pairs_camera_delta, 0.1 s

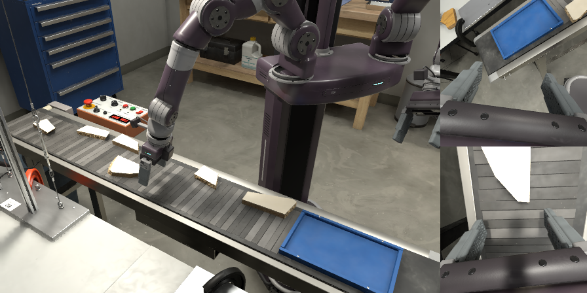R -202 74 1083, -24 74 62, 39 -51 76, 91. L 482 -19 890, -42 90 -6, -36 -10 93, 94. Base. Camera 703, 1 -83 -55

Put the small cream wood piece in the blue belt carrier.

R: position x=-27 y=-16 z=+7 rotation rx=+0.0 ry=-0.8 rz=-0.6 | L: position x=+0 y=+0 z=+0
